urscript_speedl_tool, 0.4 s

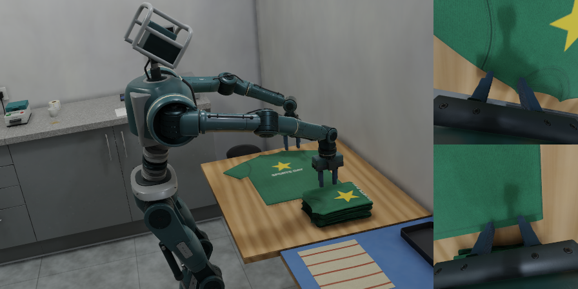R 335 937 1686, 0 100 -1, 97 0 22, 44. L 249 937 2067, 0 100 0, -98 0 -22, 46. Base. Camera 970, -4 39 92, 99 11 0

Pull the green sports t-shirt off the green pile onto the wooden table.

speedl(in_tool([-0.002, 0.002, 0.004, 0.00, 0.00, 0.00]), a=5) # right
rq_move(153) # right
speedl(in_tool([0.000, 0.000, 0.003, 0.00, 0.00, 0.00]), a=5) # left
rq_move(149) # left
set_base([0.000, 0.000, 0.000])
